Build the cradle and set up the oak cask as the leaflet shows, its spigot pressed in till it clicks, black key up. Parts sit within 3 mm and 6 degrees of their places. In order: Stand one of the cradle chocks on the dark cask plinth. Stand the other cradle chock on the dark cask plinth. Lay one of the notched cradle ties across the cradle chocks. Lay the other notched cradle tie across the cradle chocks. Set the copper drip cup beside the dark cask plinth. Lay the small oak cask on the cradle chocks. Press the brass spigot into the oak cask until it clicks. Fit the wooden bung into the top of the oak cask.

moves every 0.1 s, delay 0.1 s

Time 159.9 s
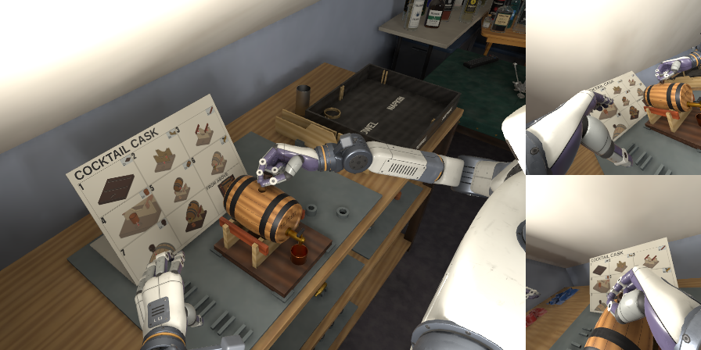C542 R500655423430541442428466561000t515541621i519551622m507545563r490543555l478542551e630667440 L467656354510575565535559427096t515512623i521394624m504394625r488394622l472396602e502673240

Rt500497504i497506504m499498512r500497511l501497509
Rt500497503
Rt501500502i499503502
Rt500504500i500497500m500501504
Rt500504500i500495500
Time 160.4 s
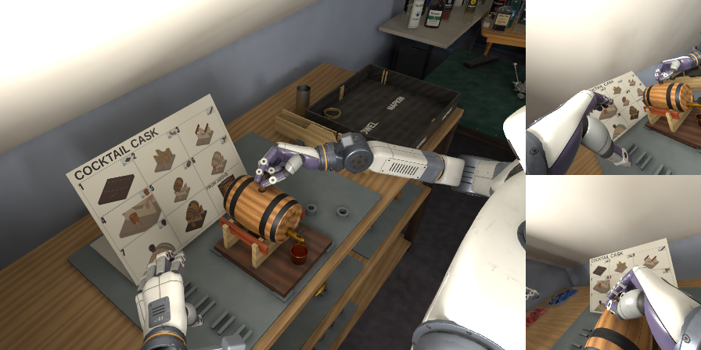C542 R500654423430541442429465561000t515541624i516555625m506543573r490540566l479539560e630667440 L467656354510575565535559427096t515512623i521394624m504394625r488394622l472396602e502673240

R499500500
Rt501509497i502491497m500500501r500500499l500500499
Rt502520492i504480491m500500498r500500497l500500498
Rt504529486i506472485m500500497l501500497
Ri506474486m500500497r500500497
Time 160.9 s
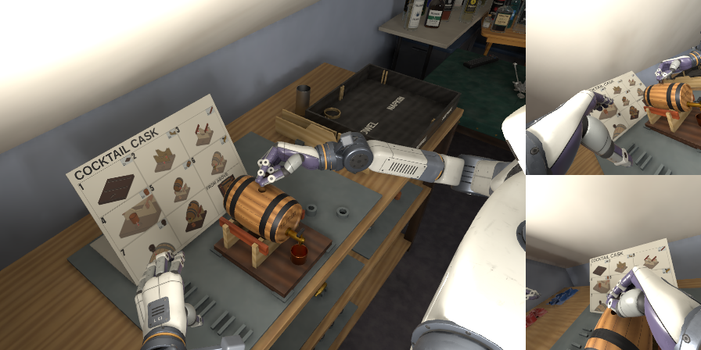C542 R500654423430541441428466561000t514543624i517551625m506543571r490540564l479539557e630667440 L467656354510575565535559427096t515512623i521394624m504394625r488394622l472396602e502673240

Rt503521490i504480490m500500497r500500497l501501497
Rt503512495i503489495m500500497r500500497
Rt502502498i501498499m500500497r500500497l500500498
Rt501501499i500498500m500500497r500501497l500500498
Rm500501498l500501498
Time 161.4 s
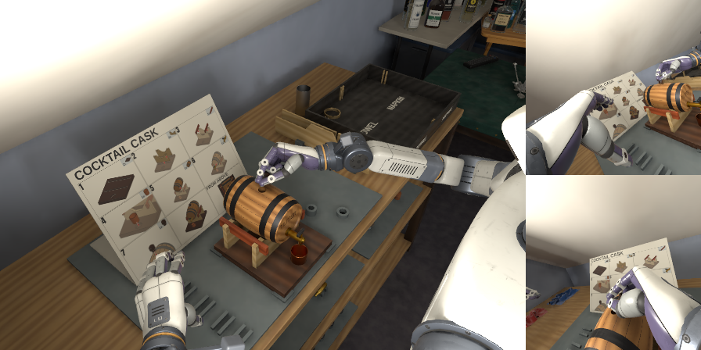C542 R500654423430541441428466561000t514542623i518553626m506543567r490540560l479539554e630667440 L467656354510575565535559427096t515512623i521394624m504394625r488394622l472396602e502673240

Ri500497499r500502499l500501499
Rm500500501r500501501l500501501
Rm500500502
hold
Rm500500501
